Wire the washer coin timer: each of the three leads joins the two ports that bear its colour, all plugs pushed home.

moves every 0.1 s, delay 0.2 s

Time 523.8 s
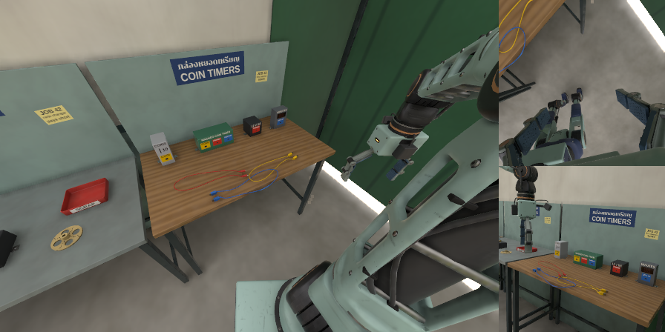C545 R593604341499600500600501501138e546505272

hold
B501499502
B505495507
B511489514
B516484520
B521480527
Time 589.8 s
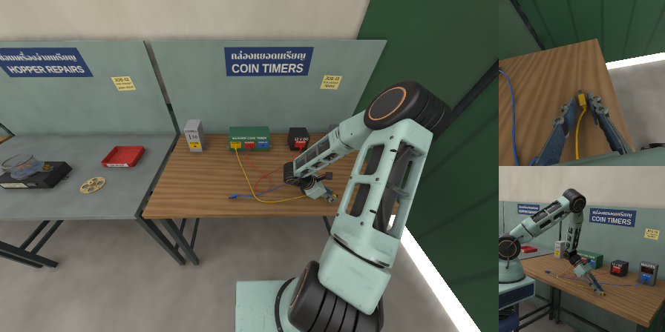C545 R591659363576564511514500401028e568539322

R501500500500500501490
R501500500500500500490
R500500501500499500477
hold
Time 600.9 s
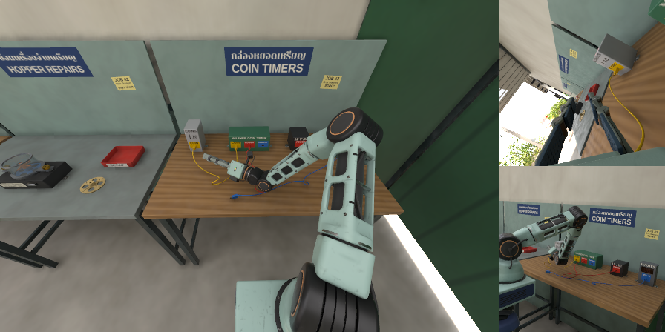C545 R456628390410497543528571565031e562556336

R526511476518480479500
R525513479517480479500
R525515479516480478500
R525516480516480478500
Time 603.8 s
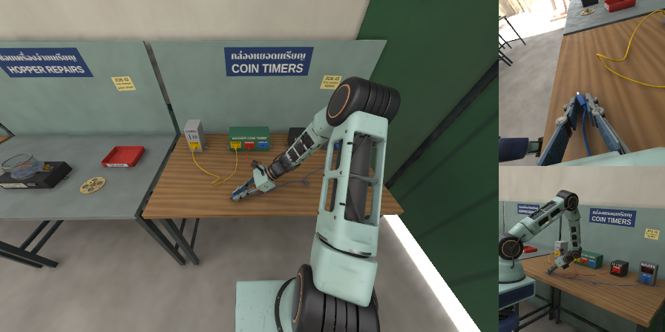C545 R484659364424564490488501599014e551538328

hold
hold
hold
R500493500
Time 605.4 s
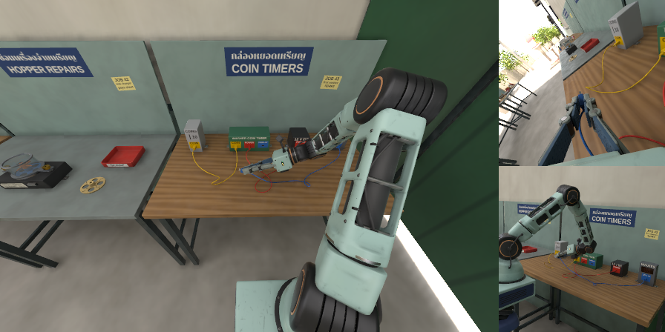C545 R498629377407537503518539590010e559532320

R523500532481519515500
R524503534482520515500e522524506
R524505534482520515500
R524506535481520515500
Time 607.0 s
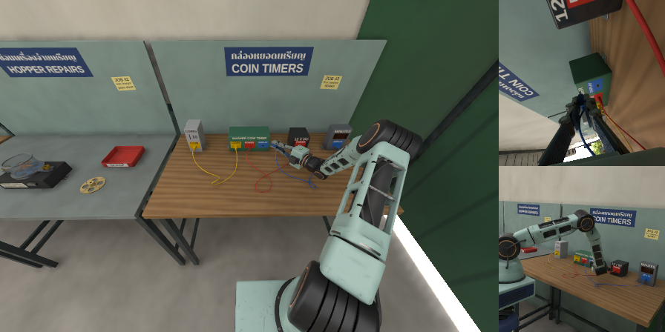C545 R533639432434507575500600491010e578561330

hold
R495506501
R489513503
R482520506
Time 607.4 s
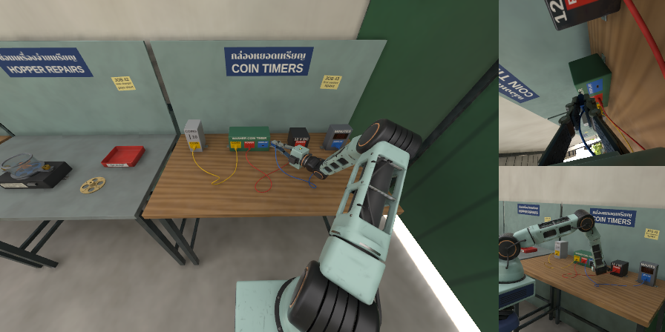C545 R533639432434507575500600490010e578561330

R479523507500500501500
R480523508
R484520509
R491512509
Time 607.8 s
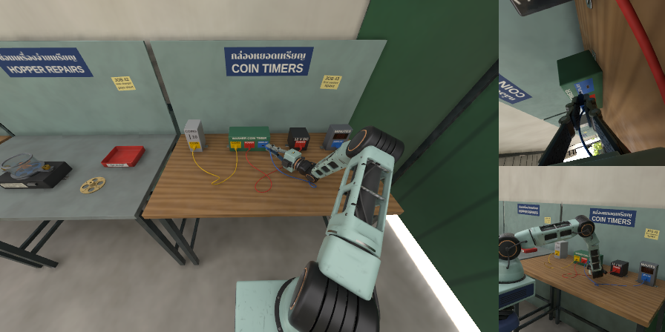C545 R525648434434507575499599490010e576568334

R497504508
R500500507
R500500507501500500500
R500501507502500500500
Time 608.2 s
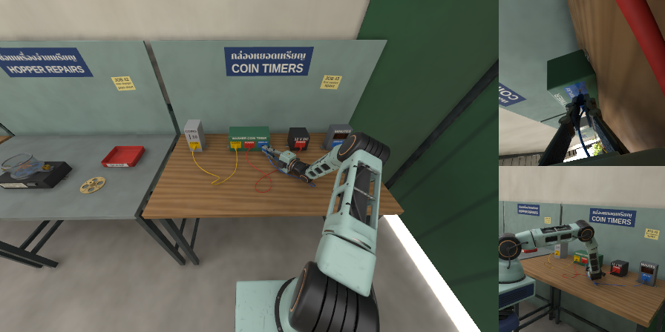C545 R522652438434507575499600490010e573574337

R500500507504501500500
R500500506503501500500
hold
hold
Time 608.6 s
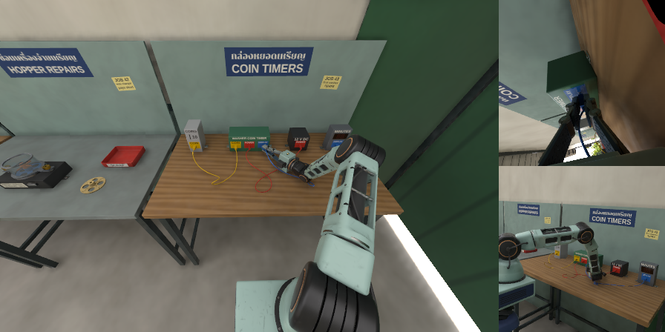C544 R522653440434504575499600493010e573577338

R500500507501501500500
R500500510
R501500512
R501500513
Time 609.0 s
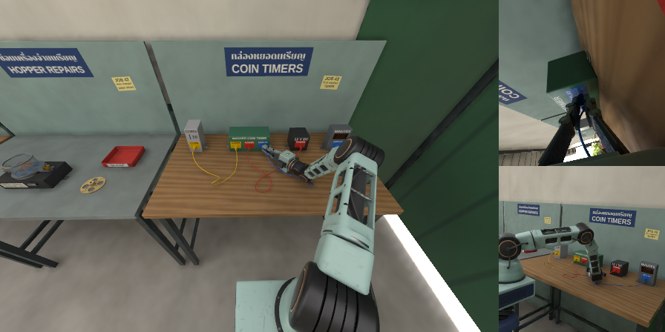C544 R522653441434504575499600494010e573578339

R501500513
hold
hold
hold
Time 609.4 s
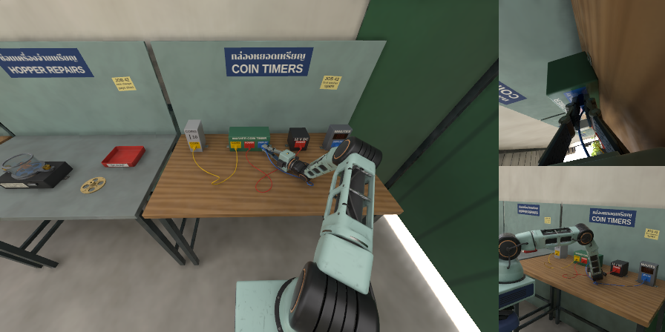C544 R522653442433504574500600494010e572579340

R501500511
R501500512
R501500510
R501500506
R501500502
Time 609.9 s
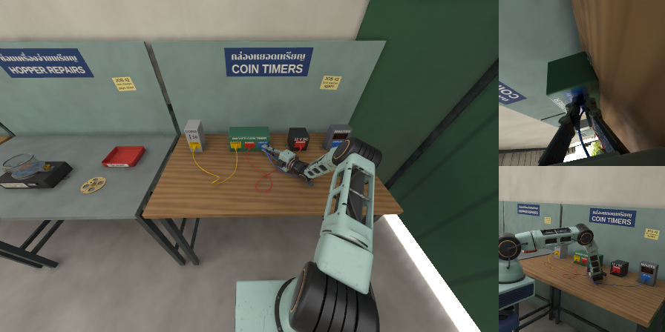C544 R522653442433504574500600494010e572579340

R500500499
hold
R501500499
R501500499
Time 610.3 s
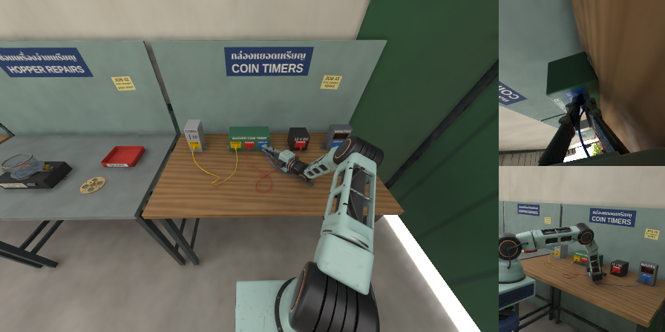C545 R522653441434504575500600494010e573578338

hold
R501500499500500501515
hold
hold
hold
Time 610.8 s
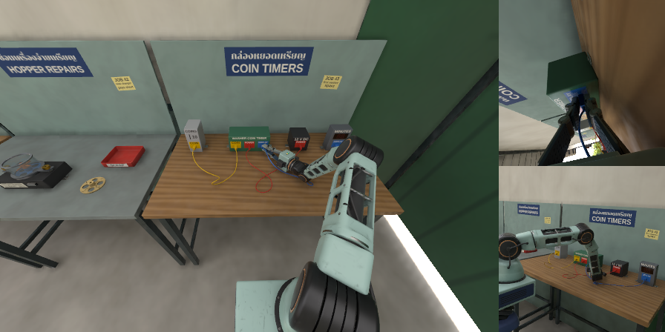C545 R522653441434504575499600494016e573578339

hold
hold
R505500496
R512500492
R518496488
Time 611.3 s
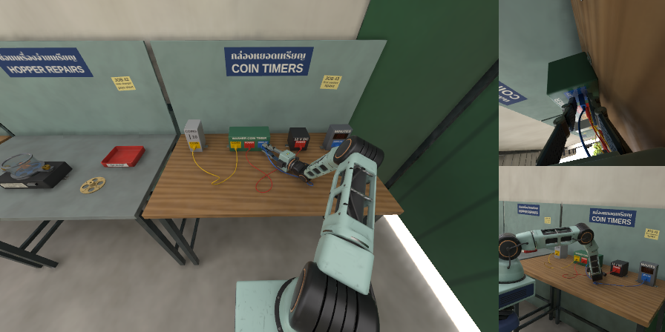C545 R523653440434504575499600494025e573578338

R518490487
R511476488
R504463488
R500457480e505458481
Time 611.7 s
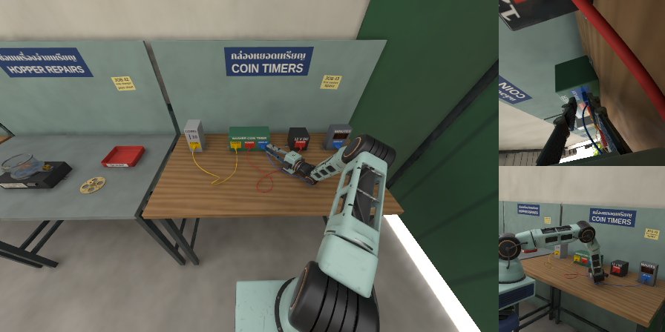C545 R529650436434504575499600494025e576575336

R500457470
R501462459
R500466451
R500471451
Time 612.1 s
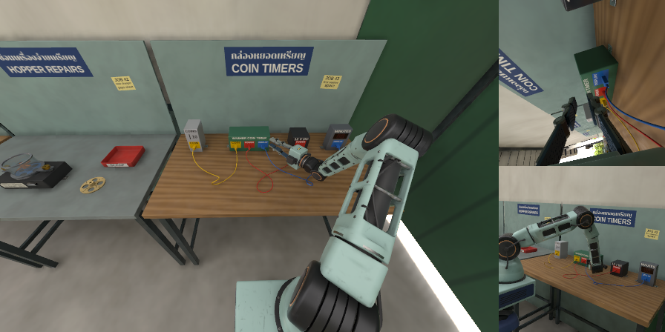C545 R530632425435504576499600494025e578557328

R500476458
R500483470
R499489482
R500496492
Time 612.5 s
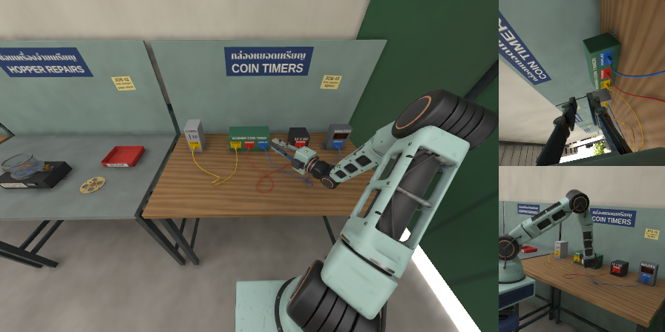C544 R530620406435504576499600494025e579539315

hold
hold
hold
hold
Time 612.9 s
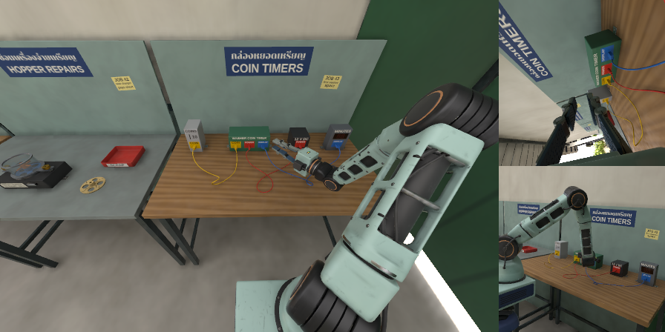C545 R530618402434503575499600494026e578536312

hold
hold
hold
hold
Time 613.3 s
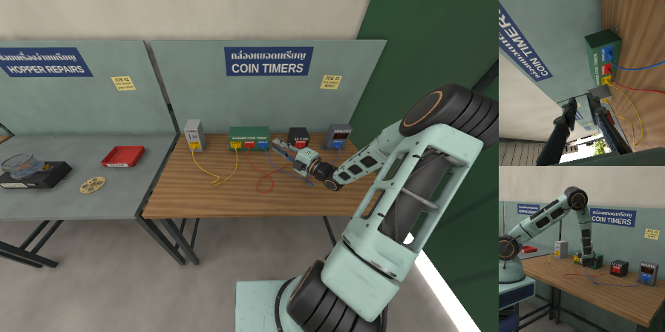C545 R530618402434503575499600494026e578536312

hold
hold
hold
hold
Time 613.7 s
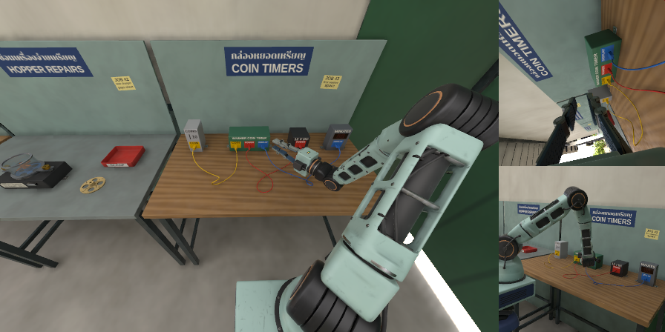C545 R530618402434503575499600494025e578536312

done
